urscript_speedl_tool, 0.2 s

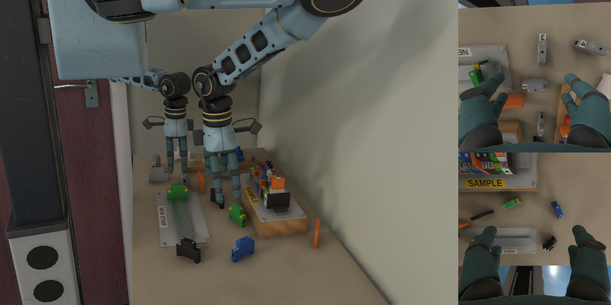R -5 388 769, 9 100 2, 22 0 -98, 112, tips 19 -66 131, 19 66 131, -19 66 131, -19 -66 131. L -140 468 1052, -1 100 0, -17 0 98, 91, tips 19 54 131, 19 -54 131, -19 -54 131, -19 54 131. Base. Camera 542, 1 39 92, 100 -3 0

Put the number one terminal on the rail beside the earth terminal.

speedl(in_tool([0.000, 0.000, 0.000, 0.00, 0.00, 0.00]), a=5) # right
rq_move(0) # right
set_thumb([0.000, 0.000, 0.000]) # right
set_index([0.000, 0.000, 0.000]) # right
set_middle([0.000, 0.000, 0.000]) # right
set_ring([0.000, 0.000, 0.000]) # right
speedl(in_tool([-0.002, 0.005, 0.025, 0.01, -0.01, -0.05]), a=5) # left
rq_move(46) # left
set_thumb([0.000, 0.000, 0.000]) # left
set_index([0.000, 0.000, 0.000]) # left
set_middle([0.000, 0.000, 0.000]) # left
set_ring([0.000, 0.000, 0.000]) # left
set_base([0.000, 0.000, 0.00])
